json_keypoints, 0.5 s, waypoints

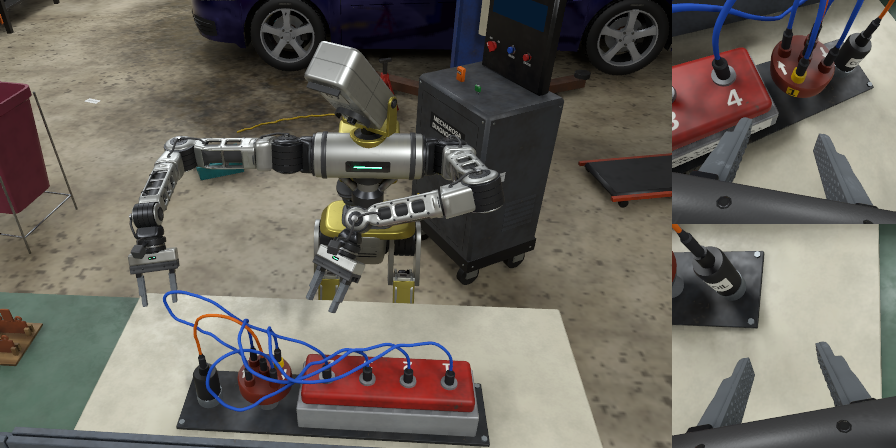R 437 -500 184, 49 12 -86, 25 -97 0, 60. L 462 -97 219, 53 -39 -76, -60 -80 -1, 60. Base. Camera 1490 17 1185, -81 -6 -58, -6 100 -2
{"right": {"points": [378.3, -514.4, 287.7, 426.8, -461.0, 183.9, 446.5, -538.0, 183.9]}, "left": {"points": [399.0, -50.9, 309.5, 438.5, -129.3, 218.5, 486.1, -65.6, 218.9]}, "base": [0.0, 0.0, 0.000]}

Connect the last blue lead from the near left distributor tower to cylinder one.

{"right": {"points": [378.5, -514.4, 287.5, 427.0, -461.1, 183.7, 446.7, -538.1, 183.7]}, "left": {"points": [393.6, -43.3, 320.7, 428.3, -118.2, 225.0, 475.9, -54.5, 225.4]}}
